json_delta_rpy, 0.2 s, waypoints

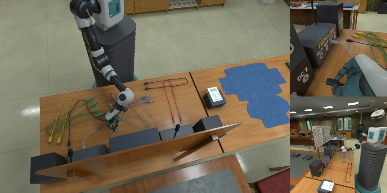R 520 -426 72, 53 -31 -79, -50 -87 0, 2, tips 15 35 123, 16 59 124, 6 45 62, -10 43 55, -22 42 50. Base. Camera 845 -591 1231, -27 37 -89, 70 71 8

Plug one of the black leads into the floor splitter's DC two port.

{"arm": {"position": {"x": 38.2, "y": -18.4, "z": -18.0}, "rotation": {"roll": 0.3, "pitch": 0.0, "yaw": -0.4}, "grip": 0.00, "thumb": {"thumb_x": 4.2, "thumb_y": 22.2, "thumb_z": -8.6}, "index": {"index_x": 4.0, "index_y": -21.5, "index_z": -9.0}, "middle": {"middle_x": 0.0, "middle_y": 0.0, "middle_z": -0.1}, "ring": {"ring_x": -0.6, "ring_y": -1.4, "ring_z": 1.4}, "little": {"little_x": 0.6, "little_y": -0.5, "little_z": 0.5}}}
